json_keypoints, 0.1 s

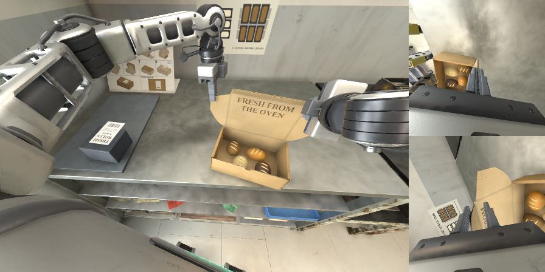R 484 -147 251, 84 -3 -53, -53 2 -84, 31. L 526 134 202, -3 -10 -99, 100 -4 -2, 2. Base. Head 19 49. Camera 113 25 479, 62 21 -75, 32 -95 0
{"right": {"points": [382.5, -143.1, 315.1, 497.3, -147.9, 272.3, 470.3, -146.6, 229.6]}, "left": {"points": [529.4, 145.7, 321.8, 537.2, 133.4, 202.2, 515.5, 134.3, 202.7]}, "base": [0.0, 0.0, 0.000], "head": [0.330, 0.852]}

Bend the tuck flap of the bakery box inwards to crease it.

{"right": {"points": [396.4, -159.9, 329.5, 503.2, -162.6, 269.4, 470.0, -160.8, 231.5]}, "left": {"points": [530.5, 146.6, 319.0, 537.9, 134.6, 199.4, 517.9, 135.3, 199.8]}, "base": [0.0, 0.1, 0.000]}
